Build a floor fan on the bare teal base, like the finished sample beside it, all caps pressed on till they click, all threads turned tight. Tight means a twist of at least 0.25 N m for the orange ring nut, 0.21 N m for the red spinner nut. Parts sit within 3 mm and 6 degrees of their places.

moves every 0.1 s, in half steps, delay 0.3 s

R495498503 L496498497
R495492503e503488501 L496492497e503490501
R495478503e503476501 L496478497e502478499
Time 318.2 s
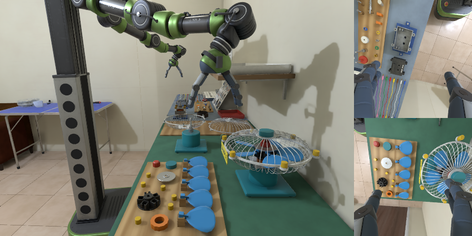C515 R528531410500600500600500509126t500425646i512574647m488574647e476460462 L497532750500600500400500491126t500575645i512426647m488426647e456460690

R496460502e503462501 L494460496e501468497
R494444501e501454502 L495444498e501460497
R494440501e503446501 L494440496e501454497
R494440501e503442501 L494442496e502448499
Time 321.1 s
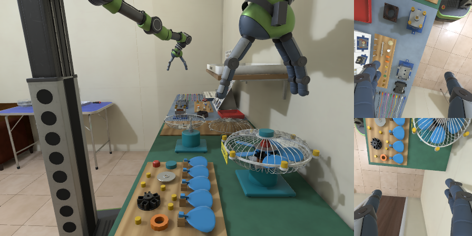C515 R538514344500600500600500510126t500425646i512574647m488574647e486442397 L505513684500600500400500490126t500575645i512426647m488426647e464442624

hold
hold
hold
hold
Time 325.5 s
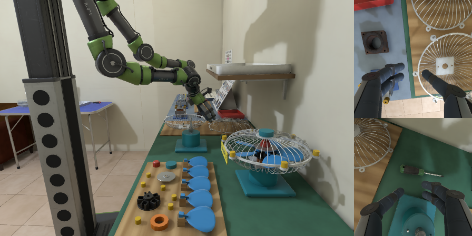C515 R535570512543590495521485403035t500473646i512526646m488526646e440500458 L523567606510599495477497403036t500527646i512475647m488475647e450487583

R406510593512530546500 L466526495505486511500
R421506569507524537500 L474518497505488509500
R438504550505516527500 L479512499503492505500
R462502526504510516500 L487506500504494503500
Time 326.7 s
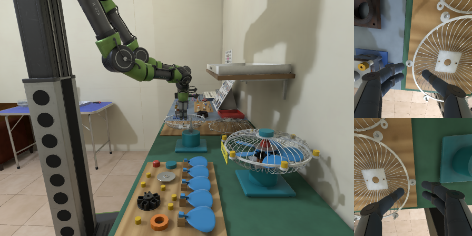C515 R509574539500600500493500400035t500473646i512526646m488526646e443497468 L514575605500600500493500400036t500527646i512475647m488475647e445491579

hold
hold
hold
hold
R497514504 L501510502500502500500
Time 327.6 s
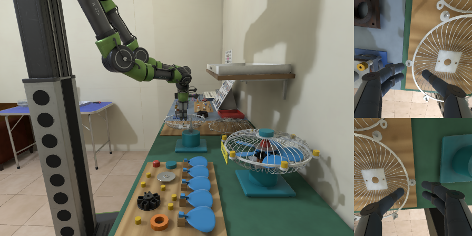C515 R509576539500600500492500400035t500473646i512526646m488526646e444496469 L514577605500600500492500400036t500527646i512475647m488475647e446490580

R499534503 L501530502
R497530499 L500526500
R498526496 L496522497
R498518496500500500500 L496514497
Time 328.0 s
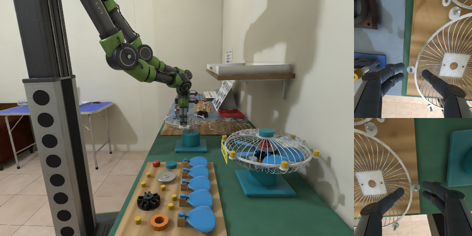C515 R509584541500600500491500400035t500473646i512526646m488526646e447494472 L515583606500600500491500400036t500527646i512475647m488475647e452486584

hold
hold
Rt500505500i500496500m500496500 Lt500495500i500504500m500504500
Lt500494500i500505500m500505500
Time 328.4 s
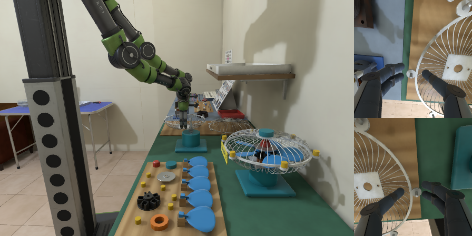C515 R509588541500600500491500400035t500473646i512526646m488526646e448493473 L515587606500600500491500400036t500527646i512475647m488475647e455483586

Rt500505500i500495500m500495500 Lt500494500i500505500m500505500
Rt500506500i500495500m500495500 Lt500494500i500505500m500505500
Rt500505500i500496500m500496500 Lt500494500i500505500m500505500
Rt500505500i500495500m500495500 Lt500494500i500505500m500505500
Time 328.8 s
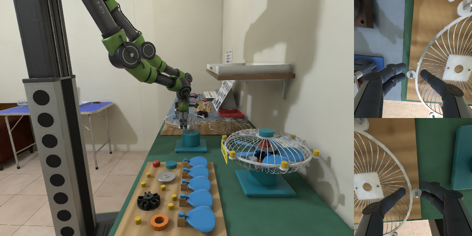C515 R509588541500600500491500400027t500478646i512522646m488522646e448493473 L515587606500600500491500400026t500522646i512479647m488479647e455483586

Rt500506500i500495500m500495500 Lt500497500i500505500m500505500
Rt500505500 Lt500500499i500505500m500501500
Rt500500499i500495500m500495500 Lt500500499i500505500
Rt500499499i500495500m500501500 Li500505500
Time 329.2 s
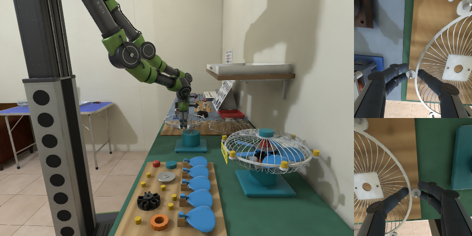C515 R509588541500600500491500400016t500484646i512517646m488517646e448493473 L515587606500600500491500400017t500517646i512484647m488483647e455483586

Ri500495500m500501500 Li500501499m500502499
Ri500494500 Lt500494498i500503498m500506498
Ri500494500 Lt500490496i500505497m500508497
Ri500493499 Lt500488496i500508497m500510497
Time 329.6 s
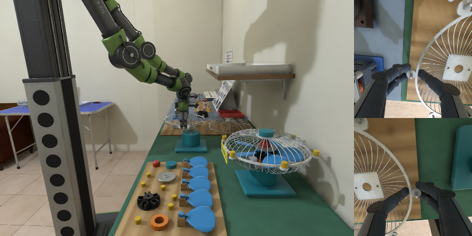C515 R509588541500600500491500400014t500483645i512513647m488516647e448493473 L515587606500600500491500400016t500518646i512488647m488483647e455483586

Ri500497499m500498500 Lt500491497i500506498m500508497
Rt500505498i500495497m500495498 Lt500494498i500505498m500507498
Rt500509496i500493496m500492497
Rt500511496i500491496m500492497
Rt500506498i500495498m500495499
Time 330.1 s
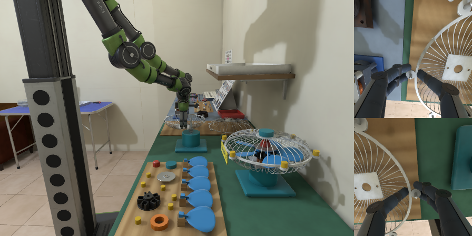C515 R509588541500600500491500400013t500483645i512509648m488516647e448493473 L515587606500600500491500400013t500516645i512488646m488484647e455483586

hold
hold
hold
hold
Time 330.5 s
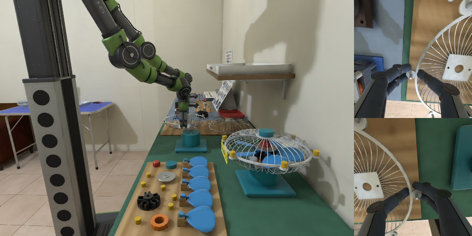C515 R509588541500600500491500400008t500485644i512507646m488514647e448493473 L515587606500600500491500400013t500516645i512488646m488484647e455483586

L496494497
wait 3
R497480495 L499478494
R498460487 L498460487
R501442466 L499442467
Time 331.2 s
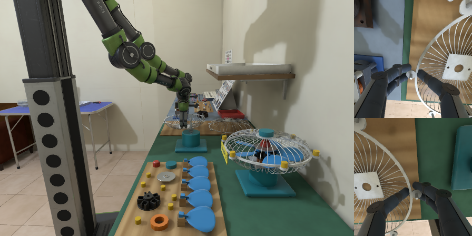C515 R509588541500600500491500400008t500485644i512507646m488514647e448493473 L515586606500600500491500400013t500516645i512488646m488484647e454484585

R501432445 L499432445
R501428428 L500426428
R500426421m500495497 L500424421t500492497m500508497
R501424419t500507498i500495498m500494497 L501424419t500491497i500506498m500509497
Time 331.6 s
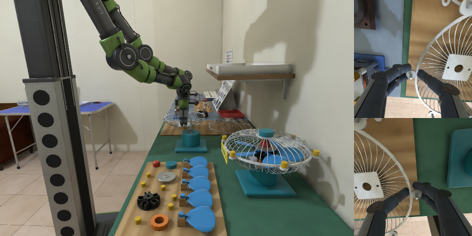C515 R509581538500600500491500400008t500485644i512507646m488514647e443497467 L515580603500600500491500400013t500516645i512488646m488484647e447490579

R502424420t500508498i500494498m500493497 L501424419t500490497i500507498m500510497
R503426418t500508497 L501426419
R502430416i500493497 L500428417
R502438411 L502434411m500510496
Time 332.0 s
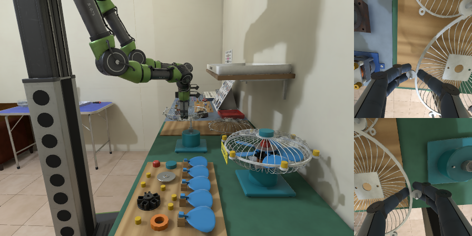C515 R510568525500600501491501400008t500485644i512507646m488514646e436500458 L516567590500600500491500400013t500516645i512488646m488484647e439496570

R502444407 L502442407
R504452402 L502452402
R504460397 L502460398
R503468395 L503468395
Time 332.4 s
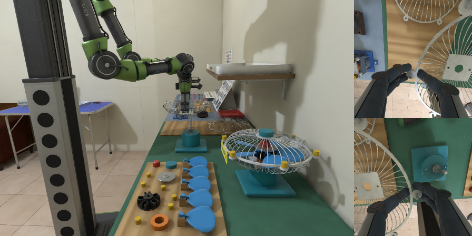C515 R511556510500600501491501400007t500486644i512507646m488514646e431502453 L517555575500600500491500400013t500516645i512489646m488484647e436498565

R502476394 L504474393
R503482391 L504482393
R503490391 L504488393
R502496394 L503496395
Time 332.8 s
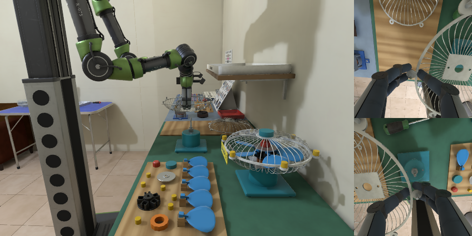C515 R512550492500600501491501400007t500486644i512507646m488514646e427503448 L518548557500600500491500400013t500516645i512489646m488484647e434499559

R503502400 L501502401
R503504418 L500504417
R502504438496500500500 L502504438
R500500464 L501502466
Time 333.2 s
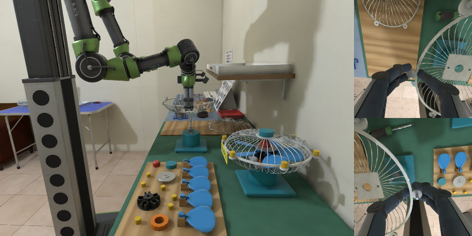C515 R513548473500600501491501400007t500486644i512507646m488514646e426503446 L519547539500600500491500400013t500516645i512489646m488484647e434499555

L499500485
hold
hold
hold
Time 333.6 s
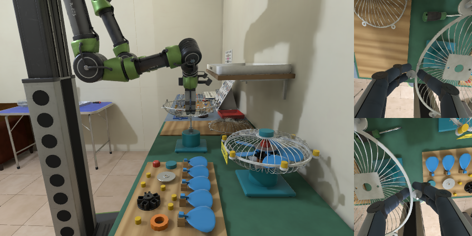C515 R513549463500600500492500400007t500486644i512507646m488514646e426503445 L519548528500600500491500400013t500516645i512489646m488484647e435499553

hold
L498498501
R496500502 L499500503
hold
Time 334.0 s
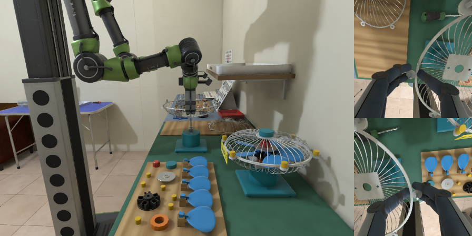C515 R513549463500600500492500400007t500486644i512507646m488514646e426503445 L519548528500600500491500400013t500516645i512489646m488484647e435499553

L497500504
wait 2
L498498501
R497500499 L498500501
R496512500501500502500 L496508500
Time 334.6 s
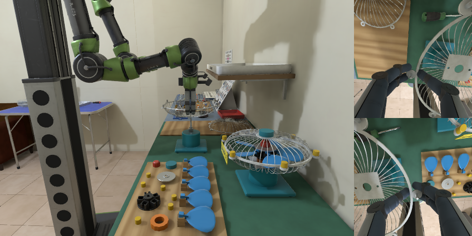C515 R513549463500600500492500400007t500486644i512507646m488514646e426503445 L519548528500600500491500400013t500516645i512489646m488484647e435499553

R494528501503500501500 L492518502503500501500
R492542502503500501500t500506498m500492497 L491532500504500503500
R493550499 L493542499
R496556500 L496552500
R496560500500500500500 L496558500502500499500
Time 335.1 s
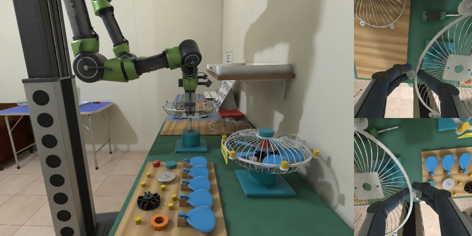C515 R513552463499600501492501400007t500486644i512507646m488514646e425503445 L519550528499600501491501400013t500516645i512489646m488484647e434499553

R496554502 L496554502
R497544499 L498544501
R498530501 L498532501
R498524501 L498522501
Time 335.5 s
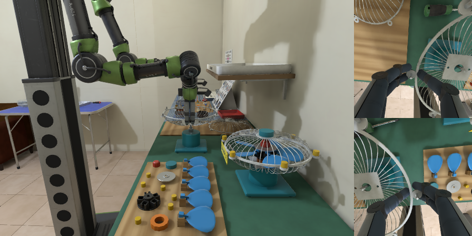C515 R512562463499600502492502400007t500486644i512507646m488514646e425503445 L518560528499600502491502400013t500516645i512489646m488484647e434499552

R498520501 L498518501
R497522499t500507498i500497499m500496498 L498522501
R498524496t500506499i500499500 L498526501
R500526496i500498499m500499500 L500526504
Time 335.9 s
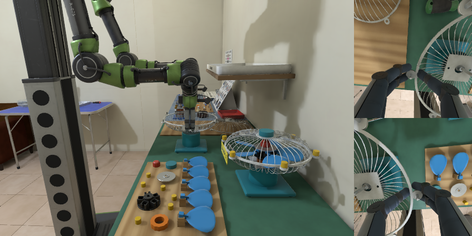C515 R512568464499600502492502400003t500486644i512504645m488510644e426503445 L518565528499600502491502400012t500516645i512489646m488484647e435499552

R500524496t500501500i500501500m500501500 Lm500501500
Rm500501501 Lt500493498i500500499
L503518510503498501500t500497499i500497501m500497501
Rt500504500
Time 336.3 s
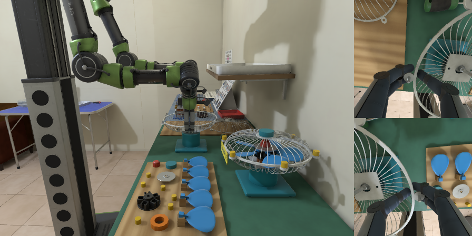C515 R512569464500600503492503400003t500487643i512504645m488511645e426503445 L518567527500600501491501400005t500515644i512494644m488491644e435498552

hold
Lt500494499
hold
R505510493 L505508506
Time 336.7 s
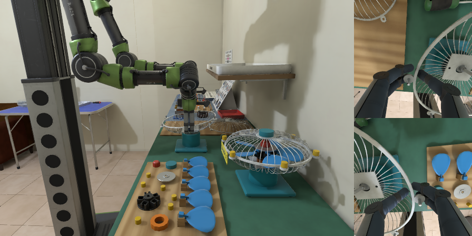C515 R511570464499600503492503400009t500482644i512505645m488512646e426503445 L517568528499600501491500400010t500518644i512492645m488488645e435499552

R506502495 L507500505
R506492495 L507490505
R505480497m500499499 L506480504m500501500
R502468499t500505499i500499500m500498499 L502468504t500493498i500501500m500502500
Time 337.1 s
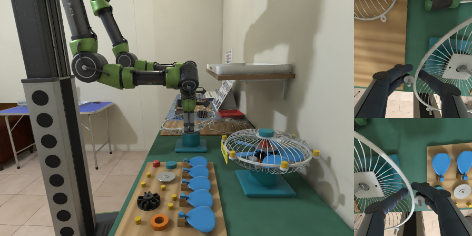C515 R511570464499600503492503400010t500481645i512505645m488512646e426503445 L517568528499600501491501400011t500518645i512492645m488488645e435499552

R497464499t500506498i500498499 L497466504t500492497i500502499m500503499
R496468500t500507498i500497499m500498499 L496466505t500491497i500503498m500504499
R496478500500500500500t500508497i500496499m500497499 L497478504t500490496i500504498m500505498
Rt500509497m500496499
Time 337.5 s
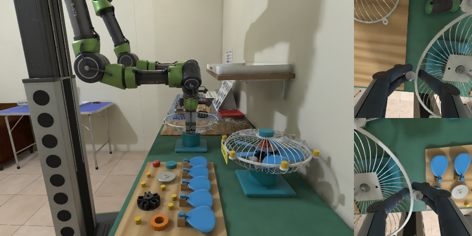C515 R513568463499600502492502400006t500485645i512505645m488511645e426503445 L519565528499600502491502400011t500517645i512491646m488488646e435499552

Rt500510496i500496498 Lt500489496m500505498
Li500504498
Li500504499
hold
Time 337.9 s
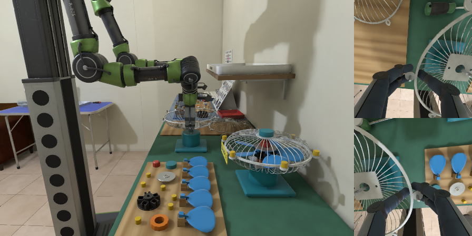C515 R513565464499600502492502400005t500485645i512504645m488511645e426503445 L519562528499600502491502400009t500516645i512492645m488489645e435499552

R497500499498500501500i500497499 L496502502501500502500
R497502499497500504500 L498506501499500503500
R500504500 L500510500497498504500
R502504499498500505500t500509497 L501510502497498504500
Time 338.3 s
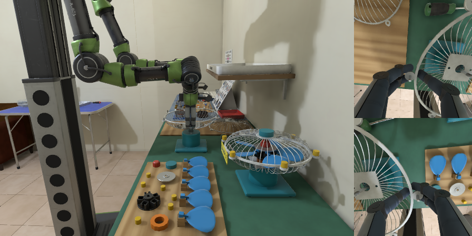C515 R513565464499600502492502400005t500485644i512504645m488510645e426503445 L519562528499600502491502400008t500516645i512493645m488489645e435499552

R501504497496500506500m500496498 L501510502498498505500
R499504498 L499508503498500505500
L498504501
R497500499498500501500 L496502502
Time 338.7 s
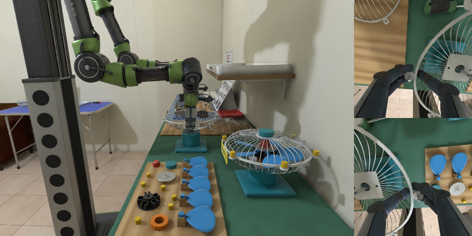C515 R513566464496600502492501400004t500486644i512504645m488511645e428503445 L519564528497600500492500400007t500515644i512492645m488489645e437498552

hold
hold
R497498499498500501500
hold
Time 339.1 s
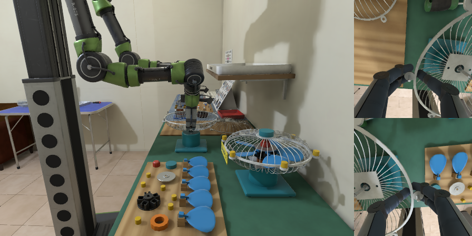C515 R513566464494600501492500400004t500486644i512504645m488511645e429503445 L519565528495600499492499400007t500515644i512492645m488489645e438498552

R499502498 L499502503
R498506496 L497506504
R498510496 L497510504
R496512497 L496512502
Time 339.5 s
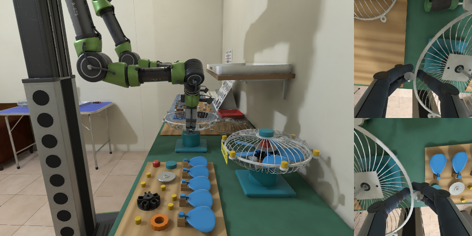C515 R513567464494600501492500400004t500486644i512504645m488511645e429503445 L519566528495600499492499400007t500515644i512492645m488489645e438498552

R497514499 L499514503
R497516499 L499514503
R499516498 L499514503
R499514498 L499512503
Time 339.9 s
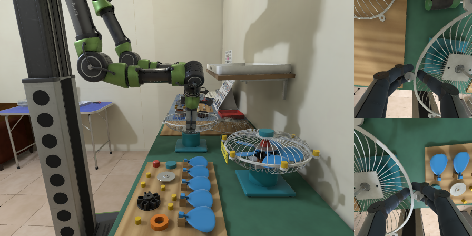C515 R513569464494600501492500400004t500486644i512504645m488510645e429503445 L519568527495600499492499400007t500515644i512492645m488489645e438498552

L499508503
hold
hold
hold
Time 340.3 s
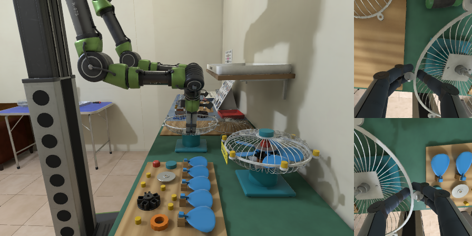C515 R513572464494600501492500400004t500486644i512504645m488511645e430503445 L519571528494600499492499400007t500515644i512492645m488489645e439497552

Rt500504498i500498499m500498499 Lt500495498i500502499m500502499
Rt500501500i500499500m500499500 Lt500499500i500501500m500501500
Rt500498500i500502500m500502500 Lt500502500i500498500m500499500
Rt500497500i500503500m500503500 Lt500503500i500497500m500497500
Rt500496500i500505500m500504500 Lt500503500i500496500m500496500
Rt500492500i500514500m500509500 Lt500508500i500487500m500491500
Rt500488501i500519501m500511501 Lt500511501i500485501m500489501
Rt500492501m500510501 Lt500508501
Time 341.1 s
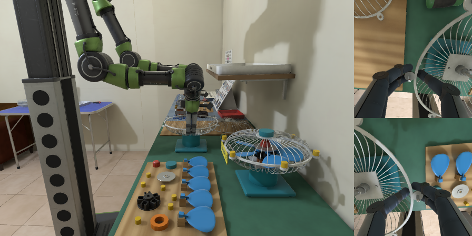C515 R513572463494600500492500400009t500483644i512506645m488513645e430503445 L519571528495600499492499400012t500518645i512490645m488487646e439497552

Lt500503501m500494501
hold
Rm500502501 Li500498500
hold
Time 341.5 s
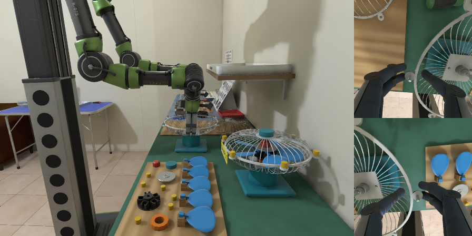C515 R513572463494600500492500400033t500473645i512523646m488523646e430503445 L519571528495600500492499400034t500527645i512476646m488476646e439497552

R498488501 L497496499
R498470501 L498488501
R496452497499498498500t500492500i500509501m500509500 L498478501
R495444491498494496500t500489500i500511501m500511500 L498470501
R489442474498484492500i500510500 L496464502
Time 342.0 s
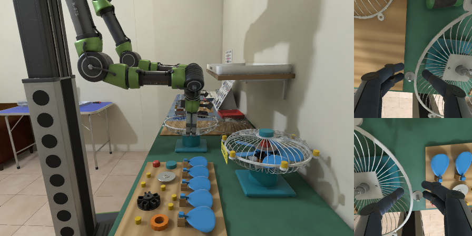C515 R513571464494600500492500400036t500473645i512526646m488526647e429503445 L519571528495600500492499400036t500527646i512474646m488474647e439497552

R483444453496470484500 L496462502
R477458429494454479500 L496460506
R473478411486440473500 L497462513
R469506399482430473500 L499466521
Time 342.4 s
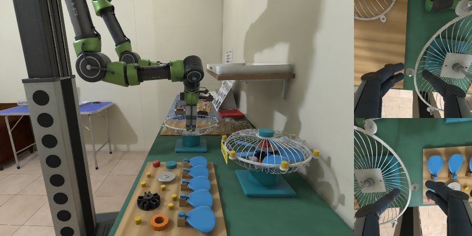C515 R513561461497600499498499400055t500463645i512535647m488536647e426503445 L519565528495600499492499400036t500527646i512474646m488474647e438498552

R467532396477424473500 L500470527
R466548394474420480500 L500476536499500498500
R466558394470416486500 L503482546
R464558395470416493500 L504490556
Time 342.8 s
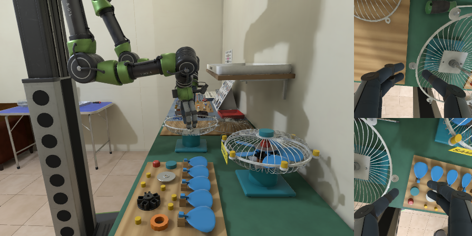C515 R509559445515599494533489406058t500462645i512537646m488537647e420504444 L519559530495600499492499400036t500527646i512474646m488474647e437498553

R465554396470416498500 L504496565501500497500
R465546396471416506500 L502504571
R467538396472414512500 L501510573
R468530397474414515500 L502516575501500497500
